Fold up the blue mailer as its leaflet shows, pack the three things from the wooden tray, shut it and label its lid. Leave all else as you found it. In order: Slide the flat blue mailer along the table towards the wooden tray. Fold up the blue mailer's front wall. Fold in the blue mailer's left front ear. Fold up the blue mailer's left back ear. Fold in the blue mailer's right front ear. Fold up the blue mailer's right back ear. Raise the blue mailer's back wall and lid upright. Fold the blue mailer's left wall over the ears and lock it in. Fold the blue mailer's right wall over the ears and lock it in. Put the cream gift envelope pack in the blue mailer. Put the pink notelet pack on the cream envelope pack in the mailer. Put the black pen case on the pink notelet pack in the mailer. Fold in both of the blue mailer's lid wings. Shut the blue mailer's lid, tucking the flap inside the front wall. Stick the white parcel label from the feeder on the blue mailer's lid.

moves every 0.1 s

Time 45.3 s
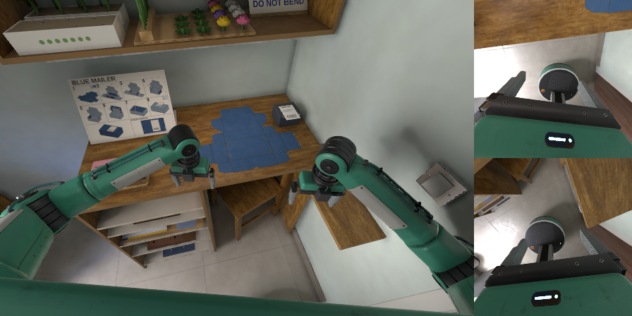C549 R556647331500600499600500493110e621627276 L462658354500600500600500493110e384616306

R500499499 L500499499
B502503500
B508509499
B516518497
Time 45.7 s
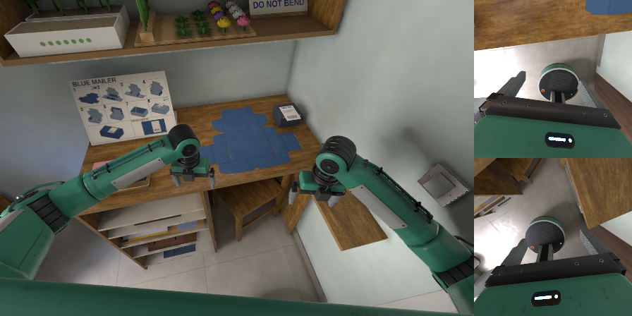C549 R555647332500600500600500493110e620627277 L462657355499600501600501493110e384616306

B523527495
B529534494
B535540494
B539545493
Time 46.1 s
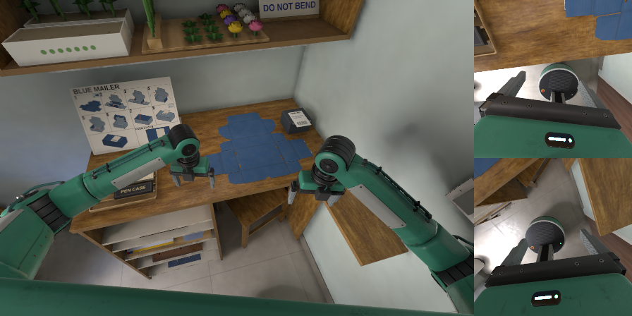C549 R555647332500600499600500493110e623627275 L462658355500600500600500493110e386616303

B541548492
B542548492
B542548493
B539545493
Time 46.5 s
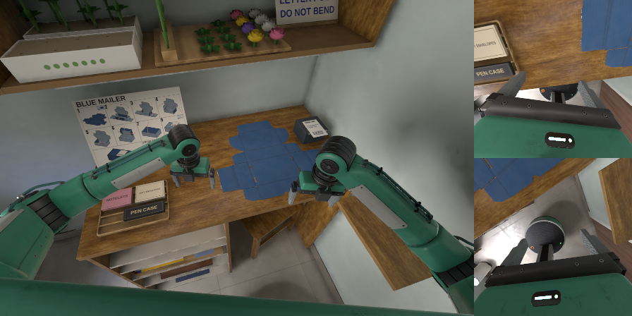C550 R556647331500600499600500493110e623627274 L462658354500600500600500493110e387616303

B536541493
B531536494
B525529496
B517520497
